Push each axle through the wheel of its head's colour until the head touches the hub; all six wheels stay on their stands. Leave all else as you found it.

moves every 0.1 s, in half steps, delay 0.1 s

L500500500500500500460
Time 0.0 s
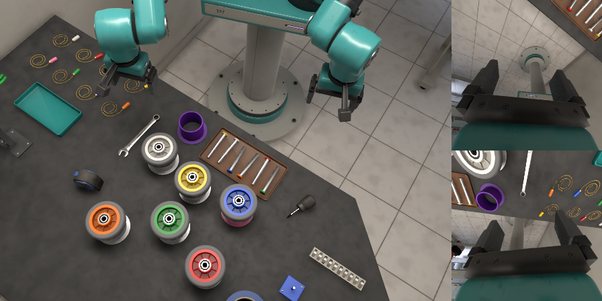C565 R443708395500600500404500527094 L569704380500600500403500526094

L487506495500502500460
L467514486500504500460
L442524477500508500460
L420534468500510500460
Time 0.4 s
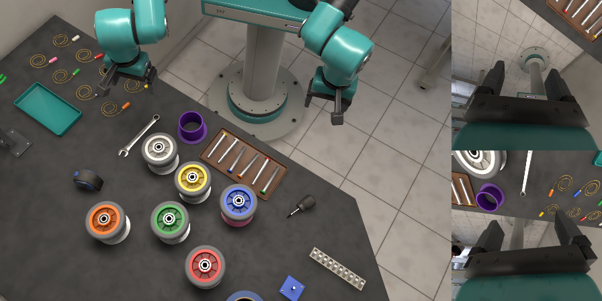C565 R443708395500600500404500527094 L562707377500600501404500529065

L409540464500512500460
L404540463500512500467
L402542461498512500500
L400542461498512500500
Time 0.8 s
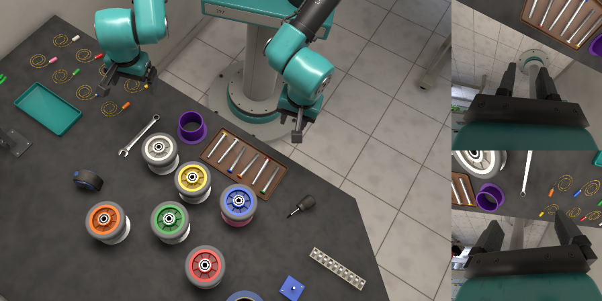C565 R443708395500600500404500527094 L541716369500600501407500537029

L404540463500512500500
L404542461500512500500
L406544462498512502500
L411548465498512500500
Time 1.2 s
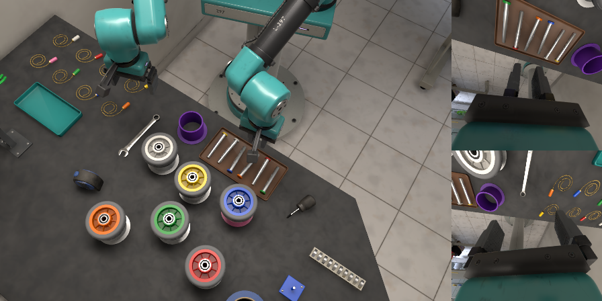C565 R443708395500600500404500527094 L523723362500600501411500545023

L426558470498508500500
L447568478500506500500
L469570486
L484574493
